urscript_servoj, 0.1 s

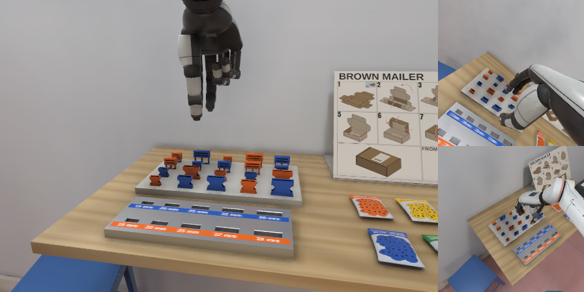R joints 32 5 94 8 58 -55, 606 -240 216, 1 0 -100, 100 -5 1, 67, tips 21 21 177, 34 107 178, 9 111 178, -14 57 94, -30 56 85. Torso joints 345. Base. Camera 3 -318 318, 95 7 -30, 7 -100 -1
servoj([0.5594, 0.0910, 1.6416, 0.1383, 1.0100, -0.9613])
rq_move(130)
set_thumb([0.021, 0.021, 0.177])
set_index([0.034, 0.107, 0.178])
set_middle([0.009, 0.111, 0.178])
set_ring([-0.014, 0.057, 0.094])
set_little([-0.030, 0.056, 0.085])
set_torso([0.345])
set_base([0.000, 0.000, 0.0000])

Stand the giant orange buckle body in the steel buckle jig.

servoj([0.6104, 0.1936, 1.5395, 0.1622, 1.0053, -1.0033])
rq_move(164)
set_thumb([0.022, 0.030, 0.177])
set_index([0.034, 0.095, 0.178])
set_middle([0.009, 0.099, 0.178])
